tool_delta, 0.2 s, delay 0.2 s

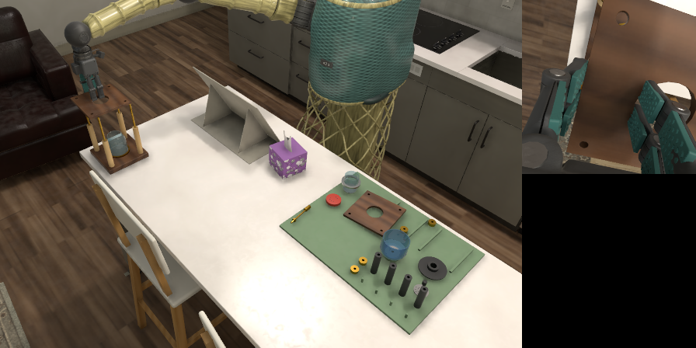R -632 939 1486, -1 100 -1, 65 0 -76, 52. Base. Camera 1250, 0 67 74, 100 -1 0

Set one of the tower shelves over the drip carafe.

R524475511499500499490 B500500500
